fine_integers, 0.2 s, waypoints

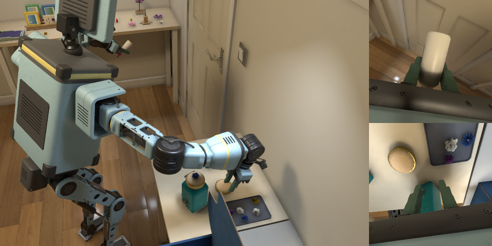R 283 -684 117, -24 17 -95, -45 -89 -4, 34. L 567 339 190, 79 -15 -59, -19 -98 -1, 35. Base. Camera -420 -1134 1139, 54 53 -65, 71 -70 1
28303,-68444,11656,-29201,6911,4246,3366,56729,33906,18954,27248,-2723,13753,3499,0,0,0

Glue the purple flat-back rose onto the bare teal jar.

26492,-71751,8241,-28743,8357,4865,3366,56716,33871,18992,27249,-2721,13759,3308,-1,6,-1
